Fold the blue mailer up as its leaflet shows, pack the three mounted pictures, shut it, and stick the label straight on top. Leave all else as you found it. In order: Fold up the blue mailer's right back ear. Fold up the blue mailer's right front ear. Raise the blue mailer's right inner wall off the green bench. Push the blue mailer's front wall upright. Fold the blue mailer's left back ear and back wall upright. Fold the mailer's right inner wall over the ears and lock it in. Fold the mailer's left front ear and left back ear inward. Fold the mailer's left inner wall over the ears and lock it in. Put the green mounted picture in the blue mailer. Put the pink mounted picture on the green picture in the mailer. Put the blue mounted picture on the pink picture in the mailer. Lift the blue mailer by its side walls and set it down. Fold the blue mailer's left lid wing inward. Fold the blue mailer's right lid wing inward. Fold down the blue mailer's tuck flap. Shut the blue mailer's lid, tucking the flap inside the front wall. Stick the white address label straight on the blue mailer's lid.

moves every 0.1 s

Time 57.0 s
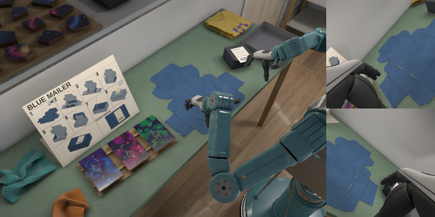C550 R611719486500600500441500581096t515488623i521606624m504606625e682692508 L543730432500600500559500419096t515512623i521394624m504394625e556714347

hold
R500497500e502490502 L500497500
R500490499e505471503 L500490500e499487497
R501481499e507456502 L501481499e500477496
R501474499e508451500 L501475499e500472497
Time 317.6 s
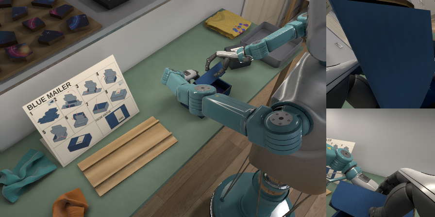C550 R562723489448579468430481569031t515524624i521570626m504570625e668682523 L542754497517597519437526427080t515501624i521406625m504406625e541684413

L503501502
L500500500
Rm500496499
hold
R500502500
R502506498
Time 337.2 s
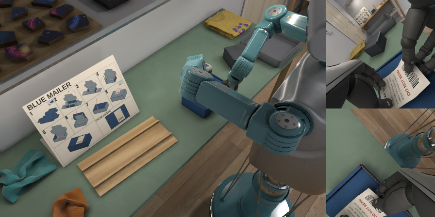C550 R571743482439561550547579460000t517542623i524552624m505551624e627673518 L555745495496600503447500415029t515475624i521431625m504431626e532664412

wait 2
Lm500500499
Li501499500
Lt500503501
Lm500500501
Li500498501
hold
Rt501514494i498492497m500495497
Rt499500500i500499500m500499500
Rt500499500i500501500m500501500
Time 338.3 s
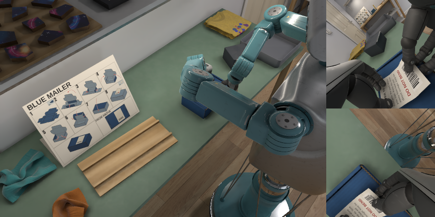C550 R571743482439562550547579460000t517541624i524552625m505551624e627673518 L555745495496600503447500415029t515475624i522431626m504431626e533664412

Rt500499500i500502500m500502500 Li499498500
Rt500499500i500503500m500503500
Rt500498500i501504500m500503500
Rt499492500i501510500m500509500
Ri499512501
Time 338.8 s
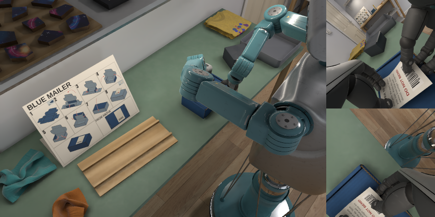C550 R571743482439561550547579461004t516537624i524556624m505556624e627673518 L555745495496600503447500415030t515475624i521430625m504431626e533664412

Rt499494500i498512501m499507501 Lm500500499
Ri497506501m499507502
Ri498499500m499508502
R501502500m499509502 Lt500504500i501499500
Ri500497500m500510502
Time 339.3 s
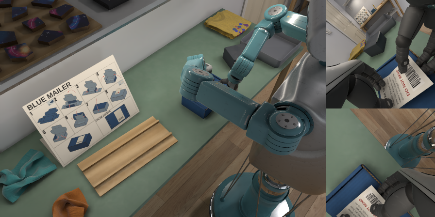C550 R571743482439561550547579460016t515531624i521564625m504559624e627672518 L555745496496600503447500415030t515476624i521431625m504431625e533664412

Rm500511503
Rm500511503
Rm500512503 Lt500498500i500501500
R503502498m500512503 Lt500492499i500505499m500502500
R507502495m500513503 Lt501487497i499508498m500504499
R511502491m499513503 Lt501487497
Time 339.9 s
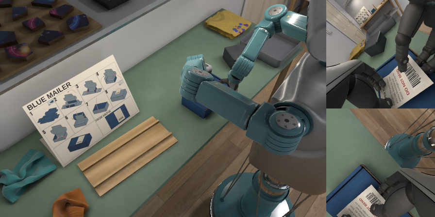C550 R572742482439561551547579460016t515531624i521563625m504561625e627672518 L555745495496600502447500415024t516473624i521435624m504433625e532664412

R514503488 Lt499503501i500496501m500498501
R517501485 L500504500t498509502i501492502
R523499480m500512503 Lt497512503i501491503
R525495490 L498505499t497509502i500492502
R523490512m500501500 L499506499
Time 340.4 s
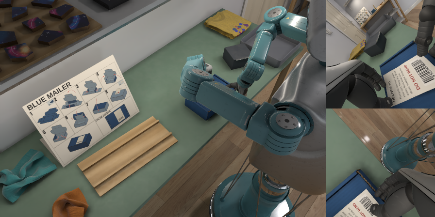C550 R581741475439562550547579461022t515531624i521563625m504573628e628674518 L555745495496600503447500415027t516474624i521434625m504431625e532665412

R523487529m500493498 Lt498507501i500492501
R524487535m500491498 Lt497507501i500493501
R523487536
R523487536
R523486537 Lt497507501
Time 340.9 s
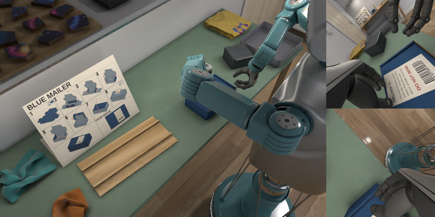C550 R594734492439562550547579460018t515531624i521563625m504564626e653665527 L555745495496600503447500415028t516475624i521432625m504431625e532664412

R523486537 Li500493502
R518490528 Lt497508501
R509496514
L499507499t499503500
Lt501496499
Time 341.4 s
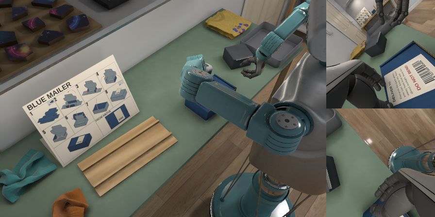C550 R602730503439562550547579461018t515531624i521563625m504564626e670660527 L555745495497600503447501415036t513482625i521431626m504431625e532665412

Lt502494499i500494501
L499506499t502494499
Lt501497500
R499501501 Li500494500
R499501502 Lt501498500
L500506500
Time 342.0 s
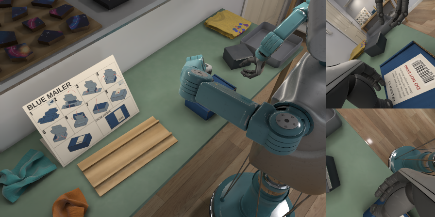C550 R602730503439562550547579461018t515531624i521563625m504564626e670660527 L555745495496600503447501415032t514477625i521429625m504431625e532665412

Lt501498500i500496501
hold
L501505500t502497499
L506505498i500496501
L511505497
L516504495i501497501
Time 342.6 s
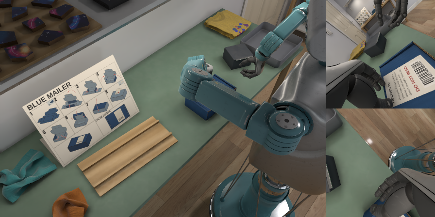C550 R602730504439562550547579461018t515531624i521563625m504564626e670660527 L557745495496600504447501415030t516475624i521430625m504431625e532663412

L516504492t500500501
L515504489
L514505486t499501501
L514505484t499501500i501499500
L514505484i501501500
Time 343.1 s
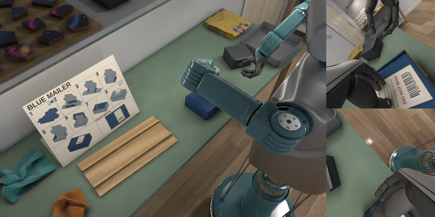C550 R602730504439562550547579461018t515531624i521563625m504564626e670660527 L564745490496600504447501415031t515475625i521427626m504431625e533655414

L514504484
L514504484i499503500
L514505484t501501500
L514504484i500502500
L512504485i500502500
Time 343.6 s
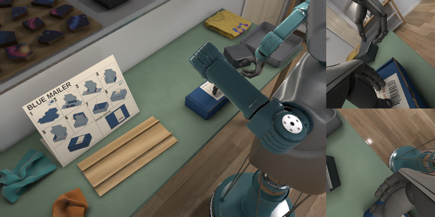C550 R602730504439562550547579461018t515531624i521563625m504564626e670660527 L571746482496600504447501415030t515475624i521430626m504431625e541643419

L508504490498501500500i501501499
L503503494
hold
hold
Lt501501500
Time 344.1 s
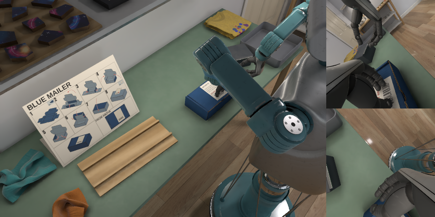C550 R602730504439562550547579461018t515531624i521563625m504564626e670660527 L573746480496600503446500416029t514475624i522431625m504431625e543641420

L500503499500501501500
L501503497501505502500t502501500
L503504495502509502500i499499501
L504504495502512502500
L503504494502512502500
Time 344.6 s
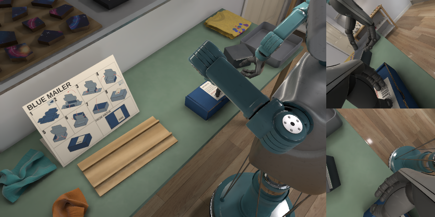C550 R602730504439562550547579461018t515531624i521563625m504564626e670660527 L574746479494600507435501424029t515475624i520432625m504431625e540643418

L501505496501508501500
L501505497t501501501
Lt501502501i501499500
hold
hold
hold
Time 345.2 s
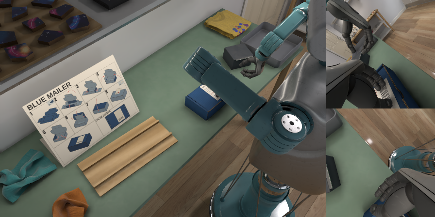C550 R602730504439562550547579461018t515531624i521563625m504564626e670660527 L575746479493599508432501427029t514475624i521431625m504431625e536647415

L500493498t502502501
L498481496e492487490
L487472488e480486477
L476473477t499499499e471488465
L471473472e469490458
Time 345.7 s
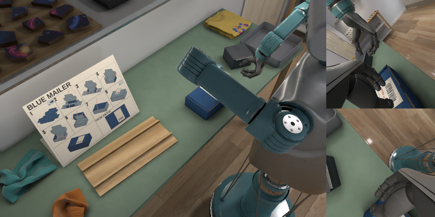C550 R602730504439562550547579461018t515531624i521563625m504564626e670660527 L569736473493599508432501427031t516477625i521430625m504431625e528641407

L472474471e470495454
Re498497500 L472474471
L471474471
L471474472
L474477473
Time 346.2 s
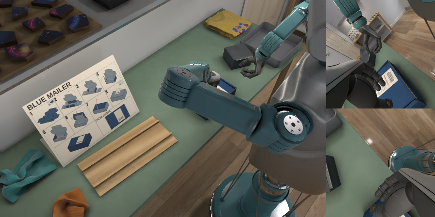C550 R602730504439562550547579461018t515531624i521563625m504564626e670660527 L553722458493599508432502427030t515476624i521430625m504431625e515638381

L484485483
hold
hold
L500501501
R501497501t500496500i500504500m500503500 L498499497t500503500i500497500m500497500
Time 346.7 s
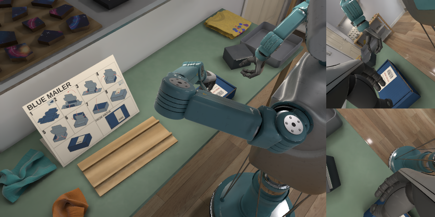C550 R602730504439562550547579460018t515531624i521563625m504564626e670660527 L549718454494599508432501427030t515476624i521430625m504431625e513638374

R507483510t500491500i500509500m500509500 L488494485t500507500i500493500m500492500
R514468522t500489500i500511500m500510500 L477488471
R517461528 L472485464
R517462526 L473487465
R511476516i500501500 L483493479
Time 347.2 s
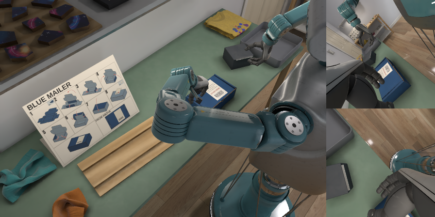C550 R609714514439562550547579460040t515520624i521574625m504574626e688654523 L538712440494599508432502427044t515483624i521424625m504423626e511640355

L494498493
hold
hold
hold
hold
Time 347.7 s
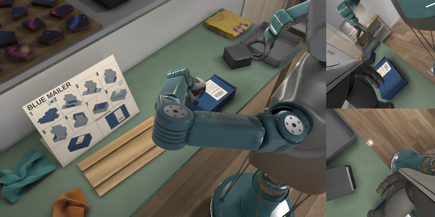C550 R610712515439562550547579461040t515519624i521574625m504574626e690654522 L537712438494599508432501427045t515483624i521424625m504423626e511640353

L500500500
hold
hold
hold
hold
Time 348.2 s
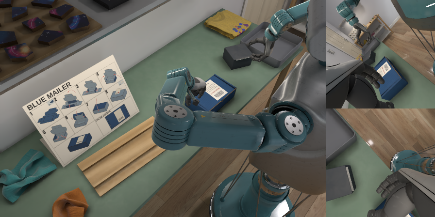C550 R610712515439562550547579461040t515519624i521574625m504574626e690654522 L537712438494600508432501427045t515483624i521424625m504423626e511640353

hold
hold
hold
hold
hold
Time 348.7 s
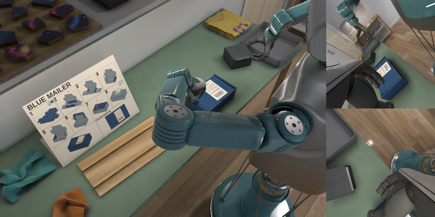C550 R610712515439562550547579461040t515519624i521574625m504574626e690654522 L537712438494600508432501427045t515483624i521424625m504423626e511640353

done
